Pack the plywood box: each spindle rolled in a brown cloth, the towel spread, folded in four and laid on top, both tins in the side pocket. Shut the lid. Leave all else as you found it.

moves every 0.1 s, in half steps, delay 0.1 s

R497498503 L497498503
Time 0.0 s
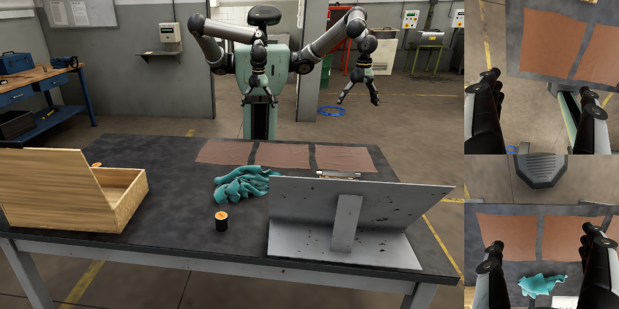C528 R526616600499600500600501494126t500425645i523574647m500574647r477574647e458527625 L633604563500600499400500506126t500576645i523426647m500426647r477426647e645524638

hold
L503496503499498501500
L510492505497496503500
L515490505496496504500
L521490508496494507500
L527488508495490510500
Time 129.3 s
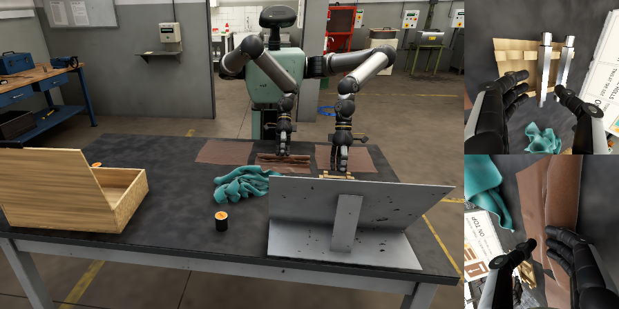C528 R551657548488575435514566573014t500482645i523514646m500514646r477514646e518547578 L599649496492589455485454412042t500531645i523471647m500471647r477471646e657559576

Ri500504501
Ri500505502m500504501
hold
Ri500506502m500505502r500504501
R499504501
R497504497m500505502
R497506494i500507502m500505502r500504502
R495506489m500505502r500504502
R495508483m500506502
R494508479i500507502
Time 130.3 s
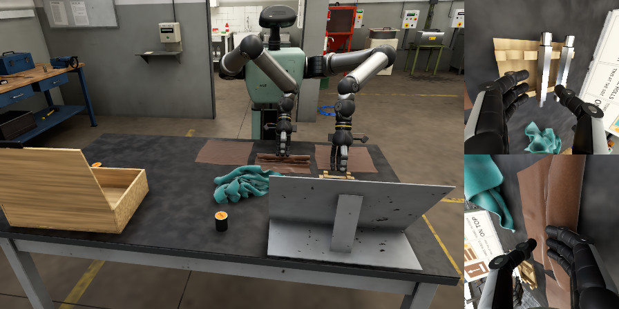C528 R550657546488575435514566573015t500482645i523515646m500515647r477515647e516547577 L600649496492589455485454412042t500531645i523471647m500471647r477471646e657559576

R492508477i500507502r500505501
R492508477i500506502
R492508477
R494508476
R494510476i500505502r500502500
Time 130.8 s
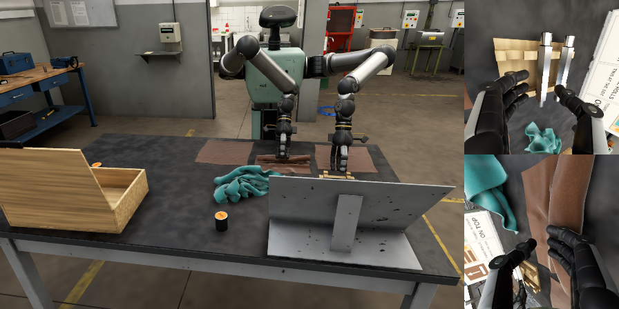C528 R549657541488576436514566574017t500482645i523517647m500517647r477518647e512547576 L599649496492589455485454412042t500531645i523471647m500471647r477471646e657559576

R492512477m500503500
R492516477r500501500
R492520477m500503500
R494516479r500498499
R494514481i500507501
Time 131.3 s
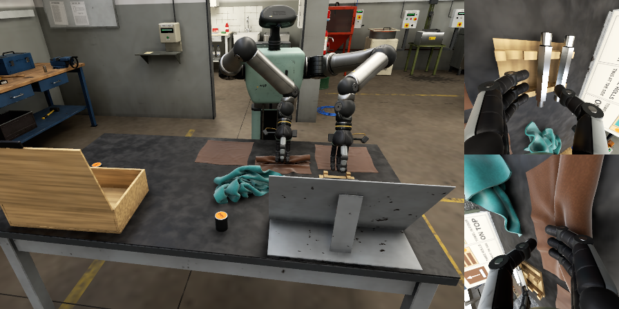C528 R548659534487576436514566574018t500482645i523515647m500518647r477519647e510549574 L599649496492589455485455412042t500531645i523471647m500471647r477471646e657559576

R494512481m500501500r500498500e489522488
R494510481m500499500e483526485
R494506481m500498500r500499500e482524487
R495504480i500502500m500497500
R495504480i500500499
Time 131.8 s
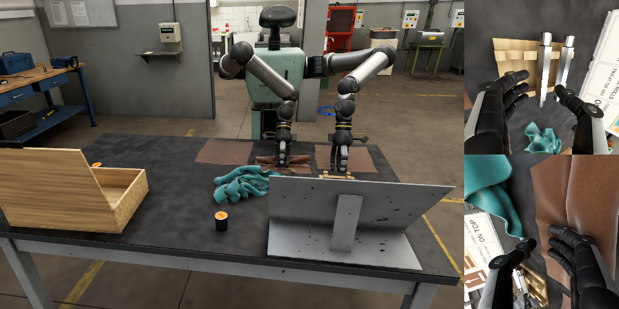C528 R547661529487576436514565574018t500482645i523521648m500518647r477516647e506553572 L599649496492589455485454412042t500531645i523471647m500471647r477471646e657559576

R495500486i500496499
R496498493i500495499
Ri500496499
hold
hold
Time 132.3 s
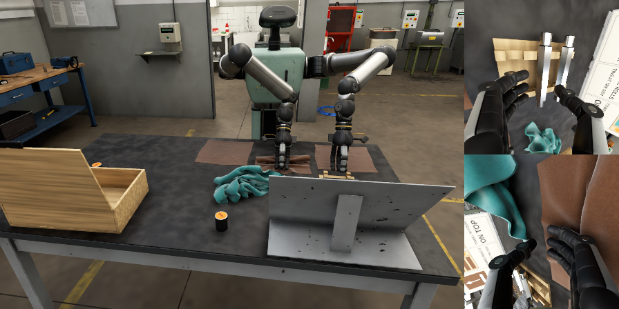C528 R546661526488575435514566574016t500482645i523517647m500516647r477516646e505553572 L599649496492589455485454412042t500531645i523471647m500471647r477471646e657559576

R499492501507498499500
R499486501516498496500
R497486503524500497500
R498488504528500495500
R501492504533498494500
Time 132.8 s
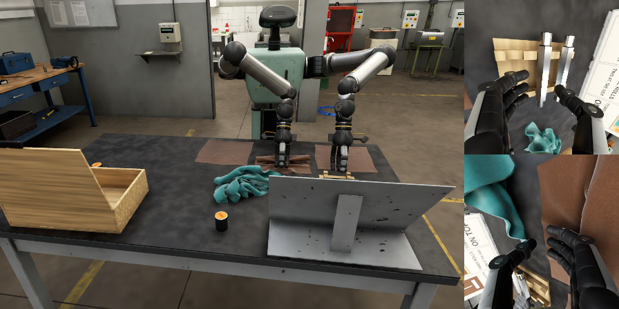C528 R547659526490585448516553583016t500482645i523516647m500516647r477516646e497551572 L599649496492589455485455412042t500531645i523471647m500471647r477471646e657559576

R500498506533498494500
R500502506533500494500
R498502504533500494500
R500504506531500493500
R500508508531500493500
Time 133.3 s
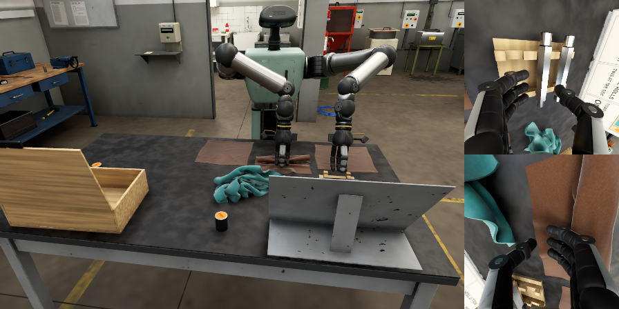C528 R547660528495597476518524595016t500482645i523516647m500516647r477516646e491554570 L600649496492589455485455412042t500531645i523471647m500471647r477471646e657559576

R501514513533500494500
R501516516530500494500
R501512518519500496500
R499504523
R501500527
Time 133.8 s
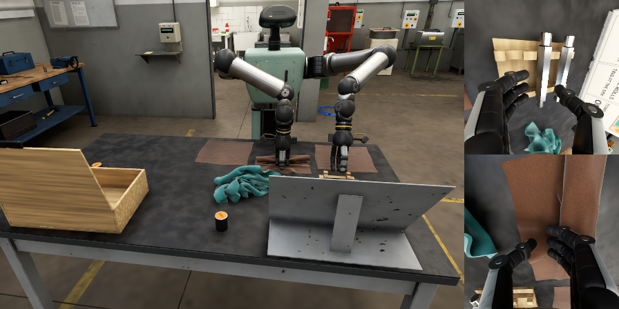C528 R548664532499600497518503598016t500482645i523516647m500516647r477516646e490558569 L599649496492589455485455412042t500531645i523471647m500471647r477471646e657559576

R502498526e501494501
R503498524
R503498524
R502500526
R502498526
